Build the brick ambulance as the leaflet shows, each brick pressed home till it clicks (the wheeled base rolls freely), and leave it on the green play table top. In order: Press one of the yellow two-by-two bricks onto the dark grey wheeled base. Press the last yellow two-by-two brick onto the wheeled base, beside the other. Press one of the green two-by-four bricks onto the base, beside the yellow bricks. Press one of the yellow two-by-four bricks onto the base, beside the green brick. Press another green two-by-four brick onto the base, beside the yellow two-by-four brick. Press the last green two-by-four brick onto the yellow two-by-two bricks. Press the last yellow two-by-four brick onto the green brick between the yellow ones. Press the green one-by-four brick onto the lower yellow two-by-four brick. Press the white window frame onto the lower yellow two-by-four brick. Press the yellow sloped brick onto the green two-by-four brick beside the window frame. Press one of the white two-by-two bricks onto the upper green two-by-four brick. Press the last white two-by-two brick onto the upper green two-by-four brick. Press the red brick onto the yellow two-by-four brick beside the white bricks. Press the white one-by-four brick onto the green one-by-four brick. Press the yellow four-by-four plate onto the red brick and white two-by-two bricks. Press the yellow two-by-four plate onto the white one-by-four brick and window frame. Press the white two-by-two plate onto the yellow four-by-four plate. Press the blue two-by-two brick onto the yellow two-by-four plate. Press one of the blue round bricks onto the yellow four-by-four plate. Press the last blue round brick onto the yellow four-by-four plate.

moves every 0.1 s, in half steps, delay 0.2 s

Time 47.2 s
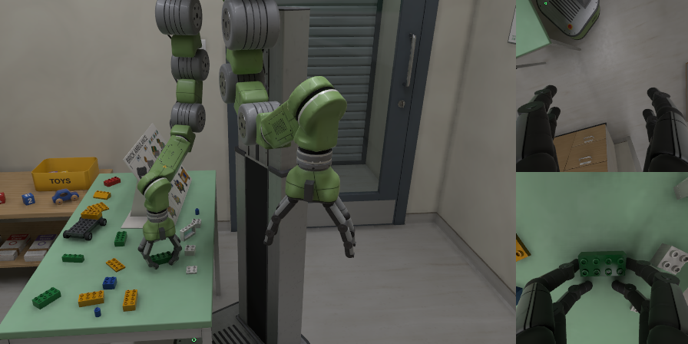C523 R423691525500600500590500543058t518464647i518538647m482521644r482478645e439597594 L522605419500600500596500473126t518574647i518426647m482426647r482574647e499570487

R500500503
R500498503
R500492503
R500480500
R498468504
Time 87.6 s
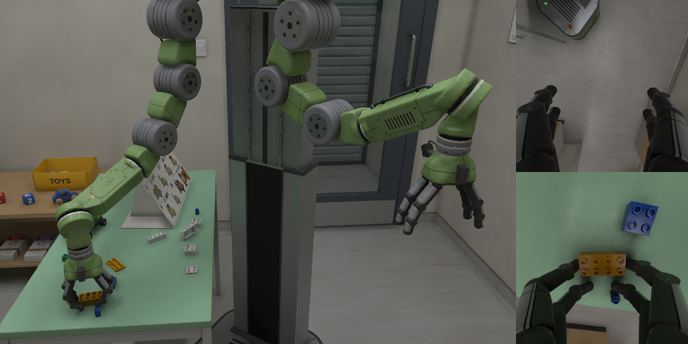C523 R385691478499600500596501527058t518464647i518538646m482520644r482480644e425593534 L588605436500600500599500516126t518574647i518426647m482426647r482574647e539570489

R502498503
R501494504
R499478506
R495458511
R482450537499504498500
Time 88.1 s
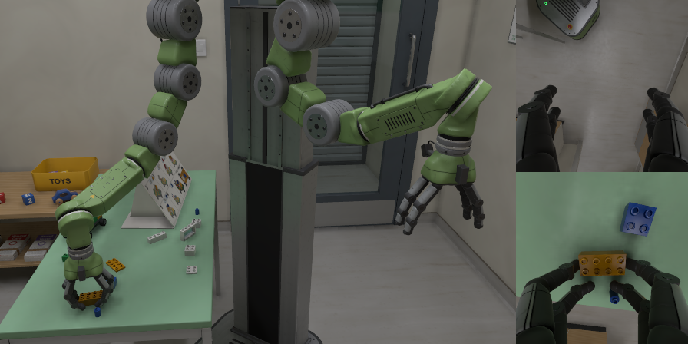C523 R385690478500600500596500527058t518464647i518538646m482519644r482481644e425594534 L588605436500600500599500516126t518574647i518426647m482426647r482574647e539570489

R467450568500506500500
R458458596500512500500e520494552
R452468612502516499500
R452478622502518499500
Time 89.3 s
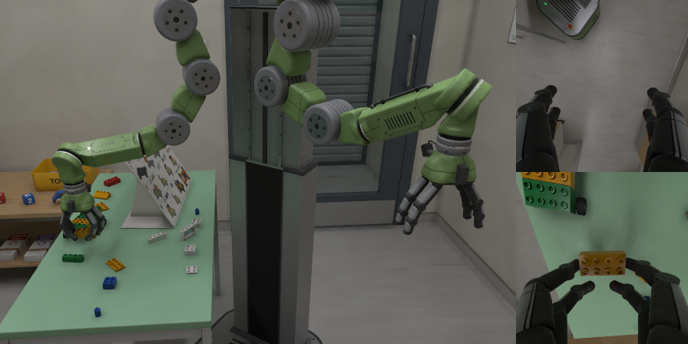C523 R360673537500600499600500498058t518464647i518538646m482519644r482481644e434592554 L588605436500600500599500516126t518574647i518426647m482426647r482574647e539570489

R444492618503518500500
R450494609503514500500
R461500594503510500500
R477516558
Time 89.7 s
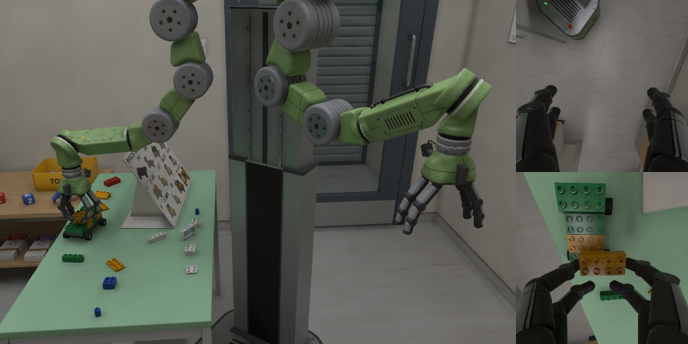C523 R349671562500600499599500486058t518464647i518538647m482519644r482481644e425591557 L588605436500600500599500516126t518574647i518426647m482426647r482574647e539570489

R492528523
R500522503
hold
hold
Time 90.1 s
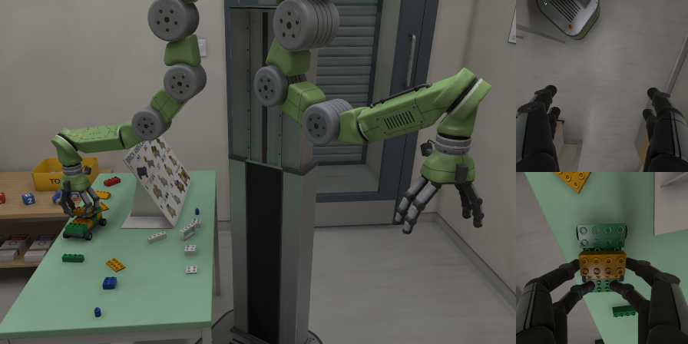C523 R345675572500600500598500483058t518464647i518538647m482519644r482481644e418591560 L588605437500600500599500516126t518574647i518426647m482426647r482574647e539570489

hold
R500500507t500514497i500477495m500496498r500504498
R501502512t500525493i500463489m500482492r500518492
R501504512t500535487i500450479m500470484r500530484
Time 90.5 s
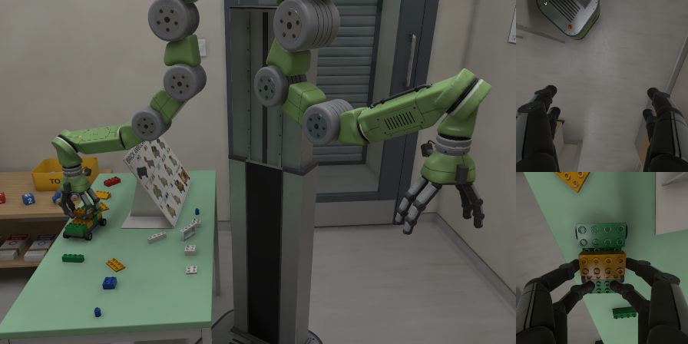C523 R345676572500600500598500483058t518464647i518538646m482519644r482481644e417591560 L588605436500600500599500516126t518574647i518426647m482426647r482574647e539570489

R502504506t500535487i500450479m500475487r500525487
R501506502t501538486i500447477m500482491r500518491
R502508499
R502514499502500499500
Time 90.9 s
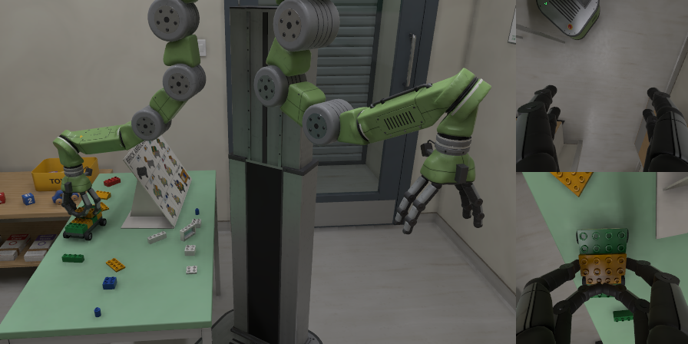C523 R345676573500600500598500483056t518465646i518538646m482505638r482495638e417591560 L588605436500600500599500516126t518574647i518426647m482426647r482574647e539570489

R504520499
R506526501499500498500
R508532501
R507530500
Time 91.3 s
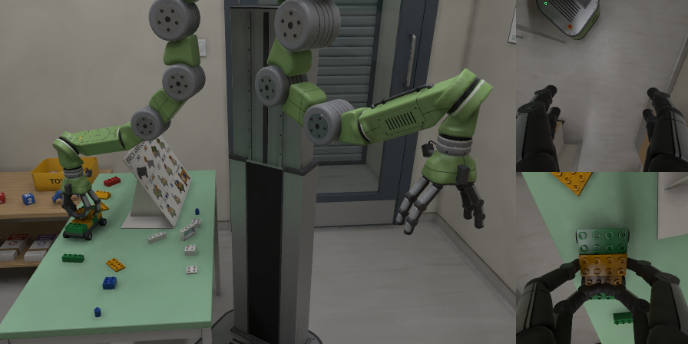C523 R345678573500600501599501483056t519466646i518538646m482505639r482495639e416591560 L588605436500600500599500516126t518574647i518426647m482426647r482574647e539570489

hold
hold
hold
hold
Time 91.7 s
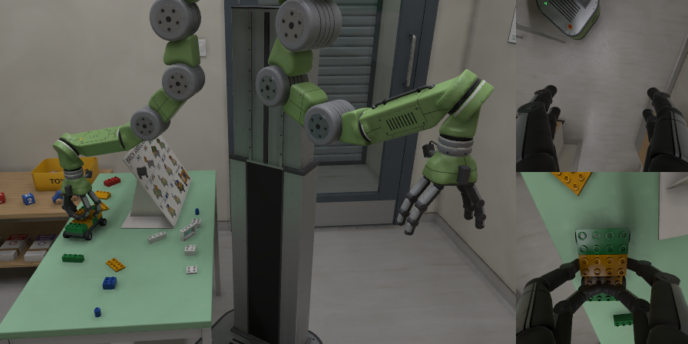C523 R345678573500600502599501483056t519466646i518538646m482505639r482495639e416591560 L589605436500600500599500516126t518574647i518426647m482426647r482574647e539570489

R506514501t500520495i500470493m500491495r500510495
R501504502498500501500t500499500i500499501m500499500r500501500
R500502500i500501500m500501500r500499500
R500502500t500499500i500501500m500501500r500499500
Rt500499500i500501500m500501500r500498500
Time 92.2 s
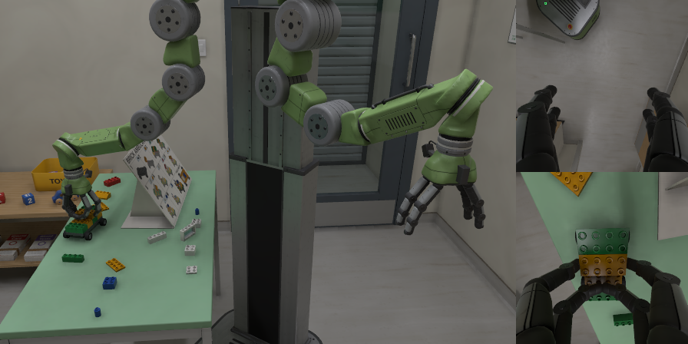C523 R345678573500600502599500483058t519465646i518539646m482506639r482494640e416591560 L588605436500600500599500516126t518574647i518426647m482426647r482574647e539570489

R501498502t500497500i500501500m500502500r500498500
Rt500491500i500507500m500516504r500484504
R501494502t500487501i500513500m500531506r500470506
R503480500t500491500i500510500m500532505r500469505
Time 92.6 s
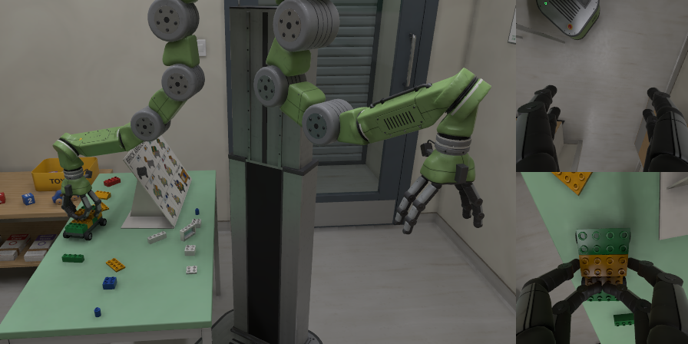C523 R344678573500600501599501483063t519463646i518542646m482508640r482492640e417591560 L588605436500600500599500516126t518574647i518426647m482426647r482574647e539570489

R504464495t500502500i500499500m500517503r500483502
R508456470500498500500t499500500i500499500m500512501r500488501
R514458441500496500500t499497500i500502500m500509500r500490500
R519476410499494498500t500496500i500503500m500508500
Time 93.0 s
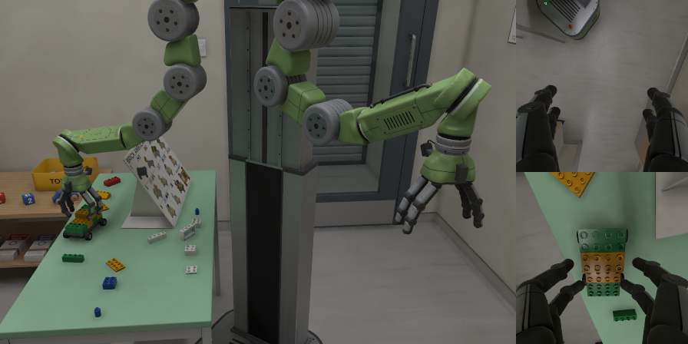C523 R345674573499600501599501483083t519453646i518552646m482538646r482462646e418591560 L588605436500600500599500516126t518574647i518426647m482426647r482574647e539570489

R521496392499494498500t500499500i500501500m500505500r500495500
R520514383499494498500i500498500
R517524382497494500500i500496500
R514532389497494500500i500496500m500501500
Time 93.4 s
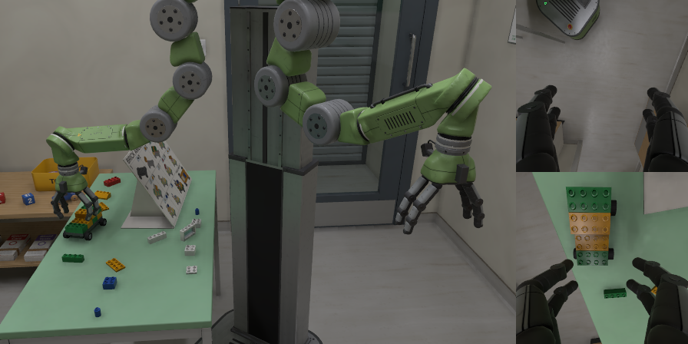C523 R348669556499600501599501487085t518451646i518552647m482547646r482453646e424591556 L588605436500600500599500516126t518574647i518426647m482426647r482574647e539570489

R513534397497494500500
R509530420497494500500
R507524444
R503514473
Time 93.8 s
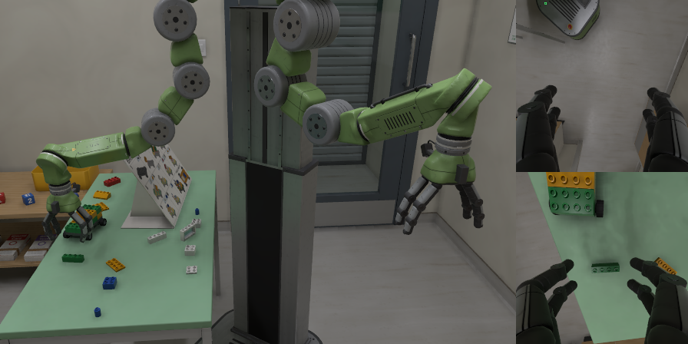C523 R351675532500600501600500491081t518452646i518549646m482548646r482452646e423592551 L588605436500600500599500516126t518574647i518426647m482426647r482574647e539570489

hold
hold
hold
hold
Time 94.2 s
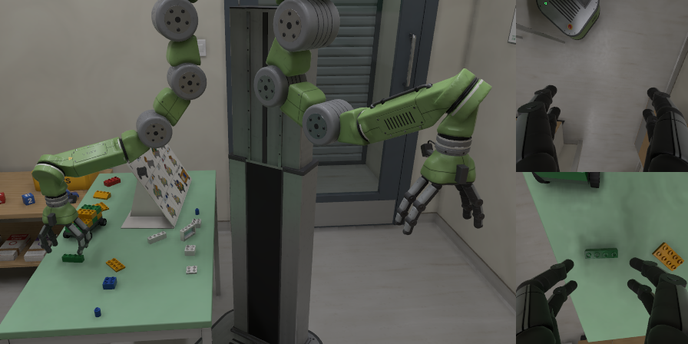C523 R352678525500600501600500492080t518452646i518548646m482548646r482452646e421593549 L588605436500600500599500516126t518574647i518426647m482426647r482574647e539570489

R498528501500498500500
R498554501500496500500t500502500i500497500m500497500r500503500
R500556503500496500500t500508500i500491500m500491500r500509500
R500542503498498501500t500511500i500488500m500488500r500512500
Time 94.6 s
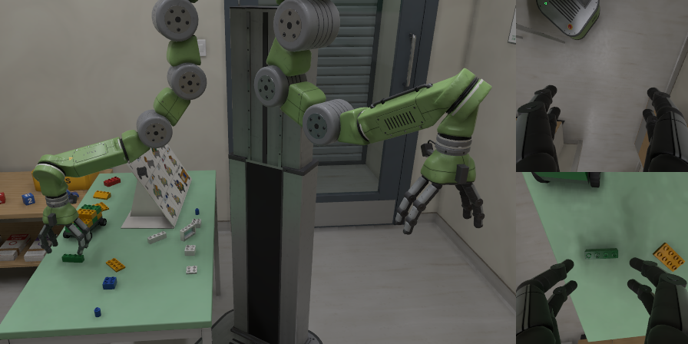C523 R352680525500600500600500493080t518452646i518548646m482548646r482452646e421593549 L588605436500600500599500516126t518574647i518426647m482426647r482574647e539570489

R501526502t500510500i500488500m500488500r500512500
R502514503t500511500i500488500m500488500r500512500
R501506502t500499500i500501500m500488500r500512500
Rt500502500i500495500m500498500r500502500
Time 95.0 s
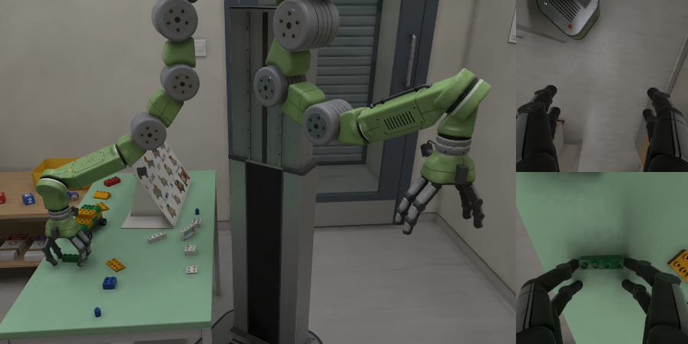C523 R352690525500600500600500495061t518461646i518538647m482537646r482463647e417594548 L588605436500600500599500516126t518574647i518426647m482426647r482574647e539570489

Rt500505499i500489499m500496499r500504499
R501504502t500511498i500484497m500493497r500507497
hold
Rt500513498i500483497m500492498r500508498
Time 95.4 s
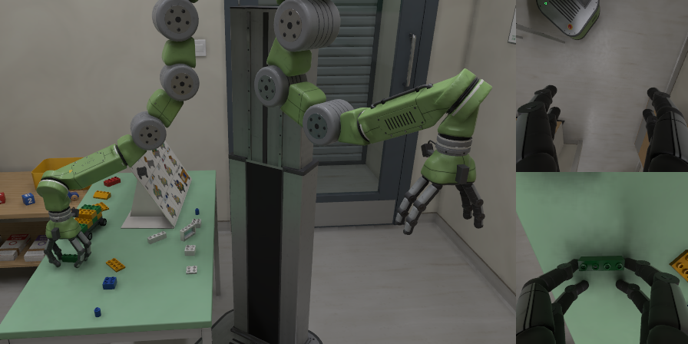C523 R352691525500600500600500495060t518462647i518538647m482529646r482471646e417594548 L588605436500600500599500516126t518574647i518426647m482426647r482574647e539570489

hold
hold
hold
hold
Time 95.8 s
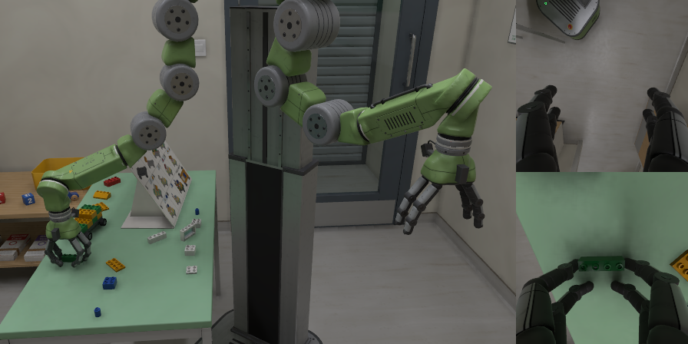C523 R352691525500600500600500495058t518463646i518537646m482520644r482480644e417594548 L588605436500600500599500516126t518574647i518426647m482426647r482574647e539570489

R501498502
R501492502
R500478503
R499462508
R496448532500502500500
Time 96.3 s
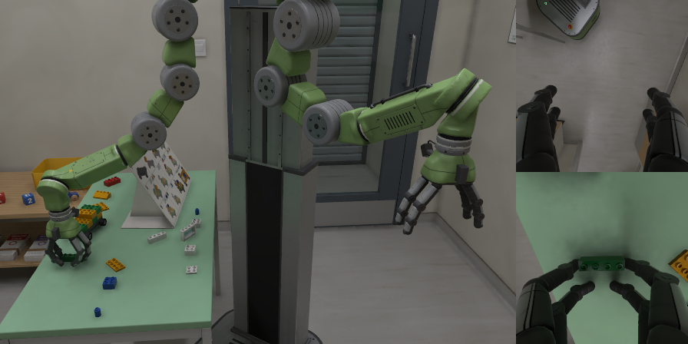C523 R352690525500600500600500495058t518463646i518537646m482519644r482481644e417594548 L588605436500600500599500516126t518574647i518426647m482426647r482574647e539570489

R494442561500506500500
R487446588500508500500
R479456606499510498500
R474466615500510497500
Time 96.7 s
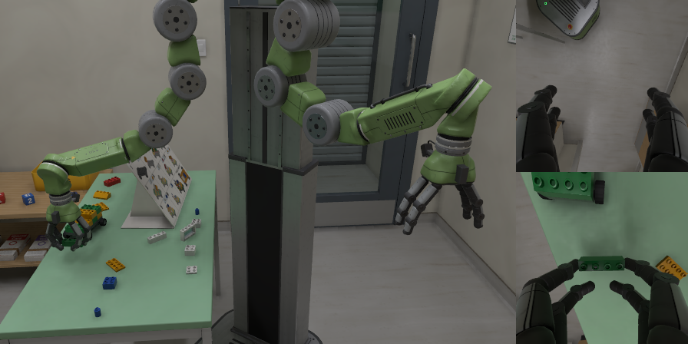C523 R351679533499600500600501492058t518463646i518537646m482519643r482481644e422593551 L588605436500600500599500516126t518574647i518426647m482426647r482574647e539570489

R471474614502510499500
R477484605502508499500
R479490588503506500500
R489510554503504500500
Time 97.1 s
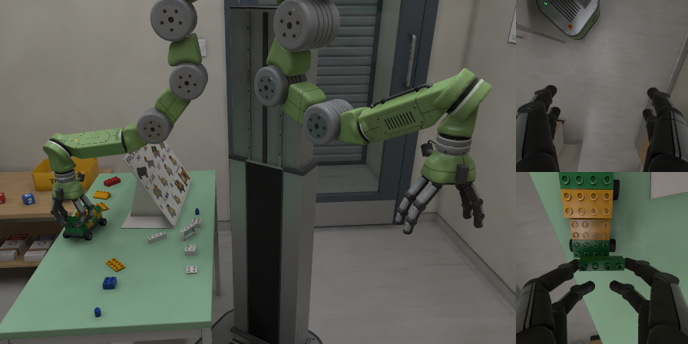C523 R346672556500600499599500485058t518463646i518537646m482519643r482481644e421592556 L588605436500600500599500516126t518574647i518426647m482426647r482574647e539570489

R495526521
R500524503
R500508500
hold
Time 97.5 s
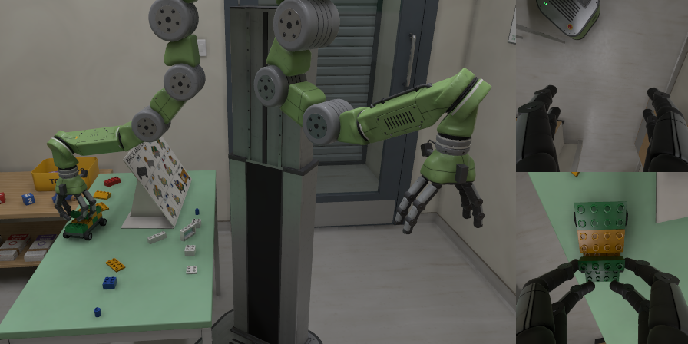C523 R344675566500600500599500483058t518463646i518537646m482519643r482481644e417591558 L588605437500600500599500516126t518574647i518426647m482426647r482574647e539570489

hold
R503500508t500515498i500478496m500496499r500504499
R504502512t500526494i500463489m500482493r500518493
R504504509t500536488i500450479m500470484r500530484
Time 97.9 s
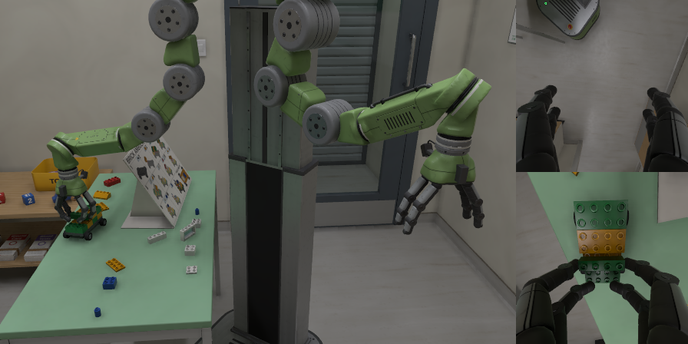C523 R344676566500600500599500483058t518463646i518537646m482519643r482481644e417591558 L588605436500600500599500516126t518574647i518426647m482426647r482574647e539570489

R505506504m500475486r500525486
R504506502t500539486i500447477m500482491r500518491
R501504502
R498502501r500518491
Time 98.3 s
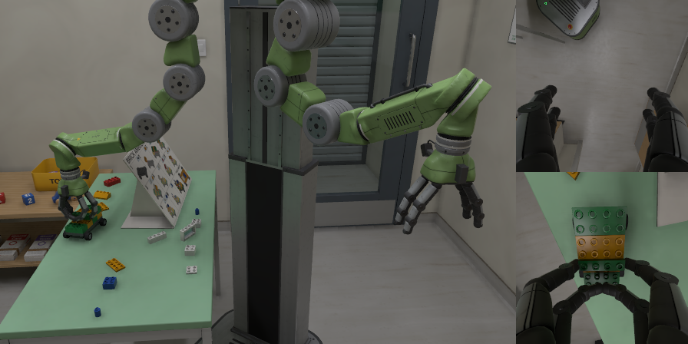C523 R344677567500600500599500483056t518464646i518537646m482505638r482495638e418592559 L588605436500600500599500516126t518574647i518426647m482426647r482574647e539570489

R498504501
R496504501
hold
Rm500482489r500518489
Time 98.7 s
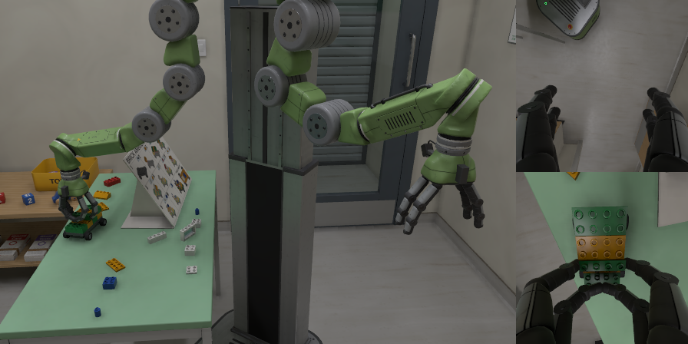C523 R344677568500600500598501483056t518465646i518537646m482505639r482495639e417592559 L588605436500600500599500516126t518574647i518426647m482426647r482574647e539570489

R501504502
R503510500
R506516501499500498500
R506522501
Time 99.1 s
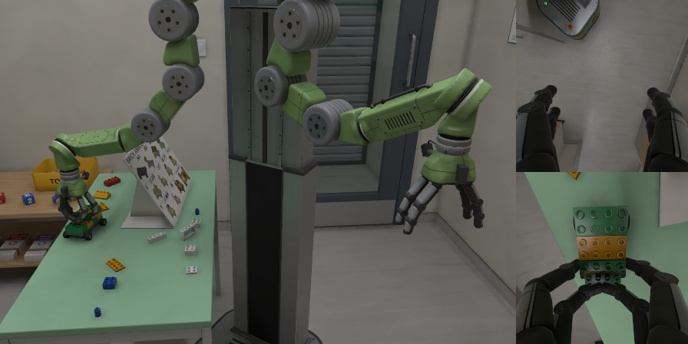C523 R344677568500600500598500483056t518465646i518537646m482505639r482495639e417592559 L588605436500600500599500516126t518574647i518426647m482426647r482574647e539570489

R507524500
hold
hold
hold
